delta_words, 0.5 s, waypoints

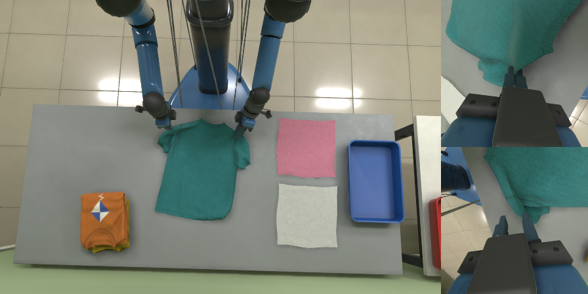R -202 1361 335, 10 99 -7, 1 -7 -100, 33. L 81 1416 296, -34 78 -53, -6 54 84, 6. Base. Camera 1452, 1 99 17, 100 -1 0

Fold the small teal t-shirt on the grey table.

R right 34 down 35 away 1 tipaway 4 ccw 9 tipleft 6 open 3 L right 0 close 2 B500500500
